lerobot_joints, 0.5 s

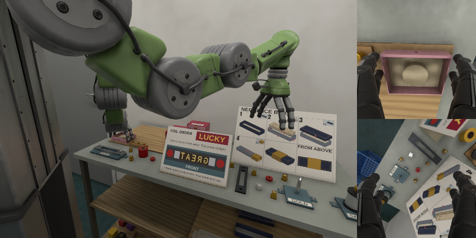R joints -23 52 39 18 125 141 58, 635 36 279, 0 0 -100, 0 100 0, 126, tips 18 -74 147, 18 74 147, -18 74 147, -18 -74 147. L joints 91 5 23 80 53 -138 -78, 75 627 36, 0 0 -100, -77 64 0, 126, tips 18 74 147, 18 -74 147, -18 -74 147, -18 74 146. Torso joints 742. Base. Camera 142 -448 456, 27 92 -28, 96 -28 1
{"right_j1.pos": -22.7, "right_j2.pos": 52.2, "right_j3.pos": 39.1, "right_j4.pos": 18.2, "right_j5.pos": 125.3, "right_j6.pos": 141.0, "right_j7.pos": 58.0, "right_grip.pos": 100, "right_thumb_x.pos": 18.4, "right_thumb_y.pos": -73.8, "right_thumb_z.pos": 146.7, "right_index_x.pos": 18.4, "right_index_y.pos": 73.6, "right_index_z.pos": 146.7, "right_middle_x.pos": -18.4, "right_middle_y.pos": 73.6, "right_middle_z.pos": 146.7, "right_ring_x.pos": -18.4, "right_ring_y.pos": -73.6, "right_ring_z.pos": 146.7, "left_j1.pos": 91.0, "left_j2.pos": 5.2, "left_j3.pos": 23.2, "left_j4.pos": 79.6, "left_j5.pos": 52.8, "left_j6.pos": -138.1, "left_j7.pos": -78.4, "left_grip.pos": 100, "left_thumb_x.pos": 18.3, "left_thumb_y.pos": 73.9, "left_thumb_z.pos": 146.9, "left_index_x.pos": 18.4, "left_index_y.pos": -74.5, "left_index_z.pos": 146.8, "left_middle_x.pos": -18.4, "left_middle_y.pos": -73.6, "left_middle_z.pos": 146.7, "left_ring_x.pos": -18.4, "left_ring_y.pos": 73.8, "left_ring_z.pos": 146.4, "t1.pos": 741.7, "forward.pos": 0.0, "left.pos": 0.0, "turn_left.pos": 0.0}

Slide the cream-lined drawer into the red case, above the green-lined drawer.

{"right_j1.pos": -22.7, "right_j2.pos": 52.2, "right_j3.pos": 39.1, "right_j4.pos": 18.2, "right_j5.pos": 125.3, "right_j6.pos": 141.0, "right_j7.pos": 58.0, "right_grip.pos": 100, "right_thumb_x.pos": 18.4, "right_thumb_y.pos": -73.8, "right_thumb_z.pos": 146.7, "right_index_x.pos": 18.4, "right_index_y.pos": 73.6, "right_index_z.pos": 146.7, "right_middle_x.pos": -18.4, "right_middle_y.pos": 73.6, "right_middle_z.pos": 146.7, "right_ring_x.pos": -18.4, "right_ring_y.pos": -73.6, "right_ring_z.pos": 146.7, "left_j1.pos": 91.1, "left_j2.pos": 5.2, "left_j3.pos": 22.7, "left_j4.pos": 79.5, "left_j5.pos": 52.2, "left_j6.pos": -137.4, "left_j7.pos": -79.0, "left_grip.pos": 98, "left_thumb_x.pos": 18.3, "left_thumb_y.pos": 69.2, "left_thumb_z.pos": 147.0, "left_index_x.pos": 18.4, "left_index_y.pos": -67.4, "left_index_z.pos": 147.1, "left_middle_x.pos": -18.4, "left_middle_y.pos": -65.8, "left_middle_z.pos": 146.9, "left_ring_x.pos": -18.4, "left_ring_y.pos": 64.9, "left_ring_z.pos": 146.7, "t1.pos": 741.7, "forward.pos": 0.0, "left.pos": 0.0, "turn_left.pos": 0.0}
